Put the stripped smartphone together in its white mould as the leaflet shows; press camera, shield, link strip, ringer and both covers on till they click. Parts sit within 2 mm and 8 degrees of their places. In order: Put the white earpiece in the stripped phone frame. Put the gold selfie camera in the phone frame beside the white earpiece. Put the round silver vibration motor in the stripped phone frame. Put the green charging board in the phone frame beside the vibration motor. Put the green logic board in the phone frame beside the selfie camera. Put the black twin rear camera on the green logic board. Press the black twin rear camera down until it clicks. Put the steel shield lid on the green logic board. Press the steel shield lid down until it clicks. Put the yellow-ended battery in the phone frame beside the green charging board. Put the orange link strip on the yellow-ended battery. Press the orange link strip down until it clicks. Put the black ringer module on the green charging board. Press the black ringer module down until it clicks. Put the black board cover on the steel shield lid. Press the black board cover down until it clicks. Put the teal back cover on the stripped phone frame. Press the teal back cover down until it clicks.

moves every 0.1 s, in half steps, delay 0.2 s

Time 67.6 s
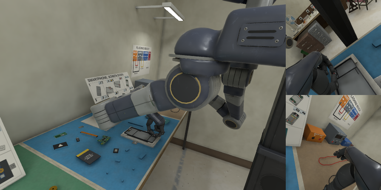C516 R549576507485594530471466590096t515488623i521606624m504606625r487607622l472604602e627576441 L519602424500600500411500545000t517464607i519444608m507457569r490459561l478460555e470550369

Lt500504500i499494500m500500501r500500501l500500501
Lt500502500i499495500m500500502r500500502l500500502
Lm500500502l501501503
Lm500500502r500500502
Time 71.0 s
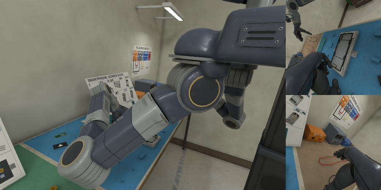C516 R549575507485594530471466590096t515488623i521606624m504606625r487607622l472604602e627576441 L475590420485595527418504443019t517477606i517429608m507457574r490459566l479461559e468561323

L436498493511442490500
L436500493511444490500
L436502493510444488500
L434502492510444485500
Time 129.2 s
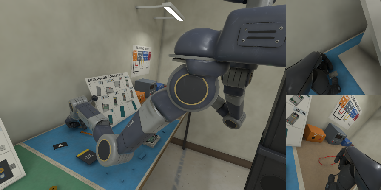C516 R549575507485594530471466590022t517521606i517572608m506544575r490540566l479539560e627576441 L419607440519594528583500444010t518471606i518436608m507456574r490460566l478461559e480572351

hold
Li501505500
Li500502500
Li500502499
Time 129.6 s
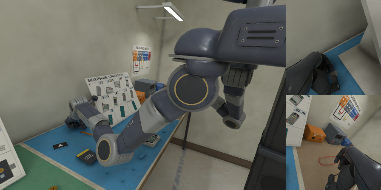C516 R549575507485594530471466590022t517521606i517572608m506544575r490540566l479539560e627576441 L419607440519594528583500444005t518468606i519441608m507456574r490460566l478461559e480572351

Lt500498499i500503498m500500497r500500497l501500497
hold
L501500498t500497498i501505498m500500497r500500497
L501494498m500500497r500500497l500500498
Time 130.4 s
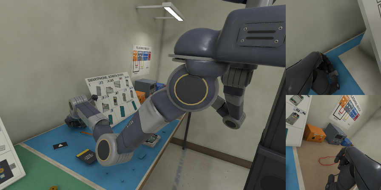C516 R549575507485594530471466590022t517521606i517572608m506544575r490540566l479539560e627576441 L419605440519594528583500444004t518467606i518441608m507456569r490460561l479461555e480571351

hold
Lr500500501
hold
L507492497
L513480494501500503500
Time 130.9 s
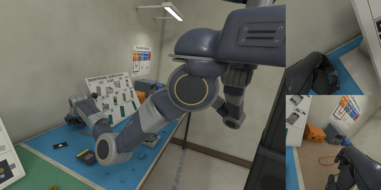C516 R549575507485594530471466590022t517521606i517572608m506544575r490540566l479539560e627576441 L419603440519594528583500444004t518467606i518441608m507456567r490459560l479460554e480571351

L527472484500498512500
L543466470498496522500
L560464458498494529500
L576466447498492537500
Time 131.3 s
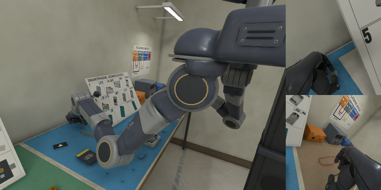C516 R549575507485594530471466590022t517521606i517572608m506544575r490540566l479539560e627576441 L422600438515595528583503445004t518467606i518441608m507456567r490459560l479460554e482573349

L588474444498490537500t500498499
L597480448497490531500r499499499
L602486458499492521500t500497498i501505498m500500499
L605492472501494506500r500499498l500500499
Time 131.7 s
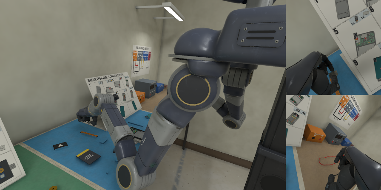C516 R549575507485594530471466590022t517521606i517572608m506544575r490540566l479539560e627576441 L436593428489595527583524450004t518467606i518441608m507456567r490459560l479460554e501585340

L605500491502496489500m500499498
L603508509503498476500r500499498l500499498
L599514523504500467500
L593520536504502464500
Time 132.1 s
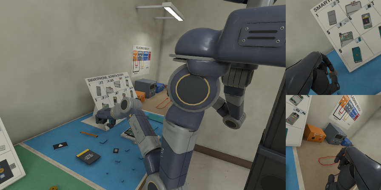C516 R549575507485594530471466590022t517521606i517572608m506544575r490540566l479539560e627576441 L459590422482594528584530454004t518467607i518441608m507456566r490458559l478460553e520589333

L582526538503502466500
L571530533502502471500
L556530524500502478500
L537528512500500488500
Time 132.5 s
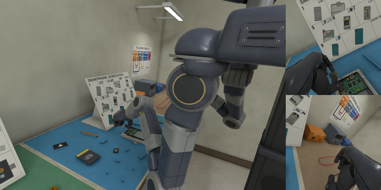C516 R549575507485594530471466590022t517521606i517572608m506544575r490540566l479539560e627576441 L480595429505595530589510455004t518467606i518441608m507455565r490457558l478459552e518589335

L519518503500500496500t500498499i501504498l501500501
L506508499t499499499m500501501r500501501l501501501
Lm500501502r500501502l501501502
hold
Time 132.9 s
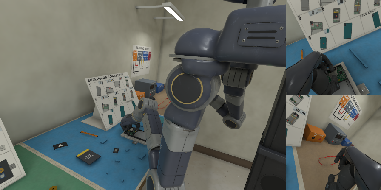C516 R549575507485594530471466590022t517521606i517572608m506544575r490540566l479539560e627576441 L489601432515594530589500455004t518467606i518441608m507455565r490457558l478459552e518589335

hold
hold
hold
hold
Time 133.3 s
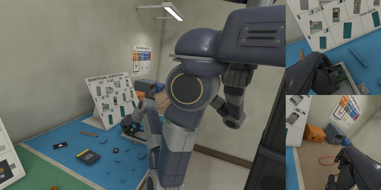C516 R549575507485594530471466590022t517521606i517572608m506544575r490540566l479539560e627576441 L489601432515594530589500454004t517468607i519441608m507456567r490458560l479460554e518589335

hold
L499500497500492500500
L499502497500486500500
L501504498
L501504498
hold
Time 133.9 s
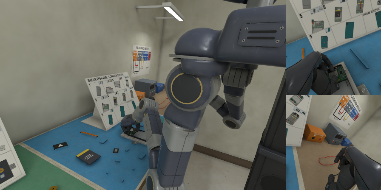C516 R549575507485594530471466590022t517521606i517572608m506544575r490540566l479539560e627576441 L489601432514594531591500459004t517468607i519441608m507456567r490458560l479460554e518589335

L499502497
hold
hold
hold
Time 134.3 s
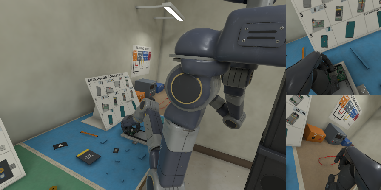C516 R549575507485594530471466590022t517521606i517572608m506544575r490540566l479539560e627576441 L489602432514594531592500460004t517468607i519441608m507456567r490458560l479460554e518589335

Lt500499499i500502499
Lt500500499i500501500
Lt500502500i500498500
Lt500503500i500497500
Lt500505501i500494500
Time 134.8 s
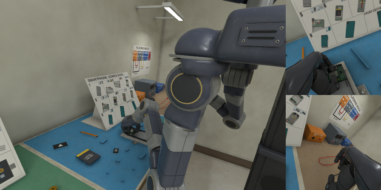C516 R549575507485594530471466590022t517521606i517572608m506544575r490540566l479539560e627576441 L489602432514594531592500460004t517468606i518441609m507456567r490458560l479460554e519589335

Lt500502500i499495499m500500503r500500502l500500502
Lm500500505
hold
L501496498r500500502l500500502
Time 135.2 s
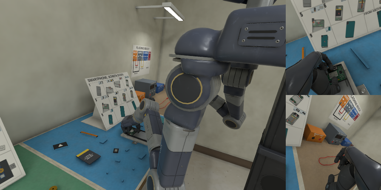C516 R549575507485594530471466590022t517521606i517572608m506544575r490540566l479539560e627576441 L489602432514594531592500460011t517472607i518435608m507456569r490458561l479460555e519589335

L501492498i500500501
L505482496
L511468493m500500501r500500502l500501501
L513468491m500500502
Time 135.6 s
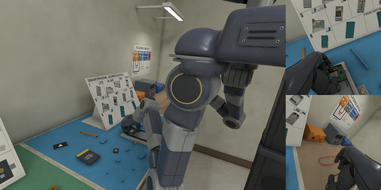C516 R549575507485594530471466590022t517521606i517572608m506544575r490540566l479539560e627576441 L489601432514594531592500460011t517471606i518435608m507456572r490458563l478460557e518589336

L506484494l500500501
L502496497r500501501l501500501
hold
Lr500501501
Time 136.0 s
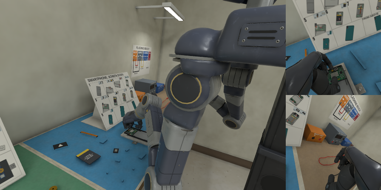C516 R549575507485594530471466590022t517521606i517572608m506544575r490540566l479539560e627576441 L491596431514594531592500460011t517471606i518435608m507456574r490459565l479460559e517588337

L498502499502500501500t500495500i500506500l500500501
L496508500504500505500
L494514498503500507500i501506500
L496514500505500508500t500498500i501506499
L494514501505498508500i501506500
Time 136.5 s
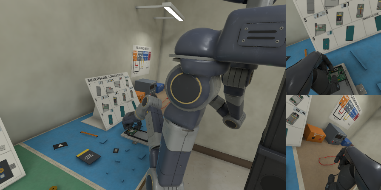C516 R549575507485594530471466590022t517521606i517572608m506544575r490540566l479539560e627576441 L490598432512594532592503460004t517467606i518440608m507456574r490460566l479461560e518589336

L493514500504498509500t500498500i500505500
L496512500503500507500t500497500i500505500
L498512499t500497500
L499512497t500496500
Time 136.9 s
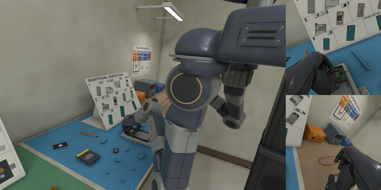C516 R549575507485594530471466590022t517521606i517572608m506544575r490540566l479539560e627576441 L489601432506594535591509461000t517465607i519446608m507456574r490460566l479461560e522589333

L500514496
L499516497t500496500
hold
L497504498
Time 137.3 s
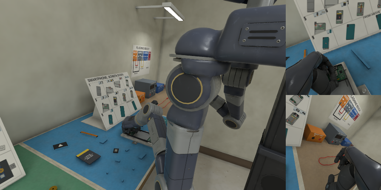C516 R549575507484594530471466590022t517521606i517572608m506544575r490540566l479539560e627576441 L489603432505593536591510460000t518461606i519449608m507456574r490460566l479461560e524589332

L497488498t499497501
L498482499t499501500i500501499
L501486498t501493495i502509494m500500499r500500499l500500499
Lt503485489i504516488m500500497r500500497l500500497
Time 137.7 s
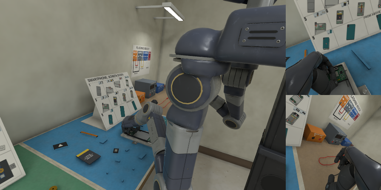C516 R549576507485594530471467590022t517521606i517572608m506544575r490540566l479539560e627576441 L488601432505594535591510461000t517460607i519448609m507456574r490460566l479461560e523589332

Lt504479485i505520484l501500497
Lm500500497r500500497
L499494497t503482491i503517490r500500499
L498486496t501502510i498496511m499500501r500500501l500500501
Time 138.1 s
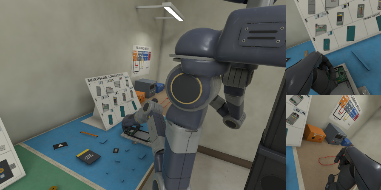C516 R549575507485594530471466590022t517521606i517572608m506544575r490540566l479539560e627576441 L489600432505593535591510461000t517460606i519449608m507456571r490460563l479460557e522589333

L493474493499500502500t498532520i495462520m499501503r500500502l500500502
L486462491t498546516i496450514r500500502
L478454491500500504500t499542508m500500502r500500502l500500502e466498516
L464450489498500506500t499523499m500499502r500500502
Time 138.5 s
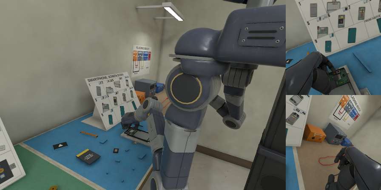C516 R549575507485594530471466590022t517521606i517572608m506544575r490540566l479539560e627576441 L487596431505594535591510461016t517474622i516429626m506457572r490460564l479461558e521589334

L453452489497500508500
L450456489496500510500t499502499
L446462487497500512500t499500500
L445468486496500514500
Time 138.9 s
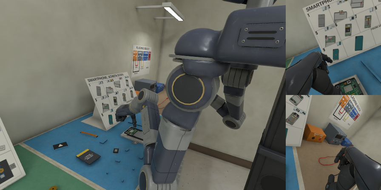C516 R549575507485594530471466590022t517521606i517572608m506544575r490540566l479539560e627576441 L479586430500594533591514460063t515507624i515400625m506456574r490460566l479461560e513588338

L442472482495500516500
L442476480494500517500
L443478474495500518500
L448482467496500517500
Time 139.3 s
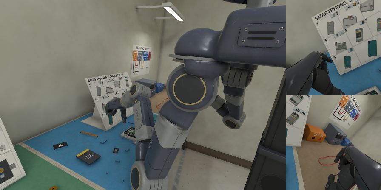C516 R549575507485594530471466590022t517521606i517572608m506544575r490540566l479539560e627576441 L466579427489595530589523459063t515506624i515400625m506456574r490460566l479461560e507587340

L453488458494500513500
L459492448494502510500
L469498440495502504500
L480502435497502498500
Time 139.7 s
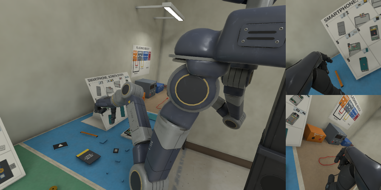C516 R549575507485594530471466590022t517521606i517572608m506544575r490540566l479539560e627576441 L454576419479594526585530458063t515506624i515400625m506456574r490460566l479461560e507587338

L491506433498504492500
L498510432500506486500
L502514433501504484500
L504516434500504481500
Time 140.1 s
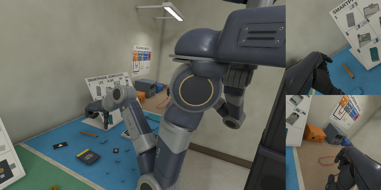C516 R549575507485594530471466590022t517521606i517572608m506544575r490540566l479539560e627576441 L450577405483596524585527455063t515506624i515400625m506456574r490460566l479461560e514588334

L507520436501506479500
L508524439502506478500
L506528442503504476500
L502534444505504477500
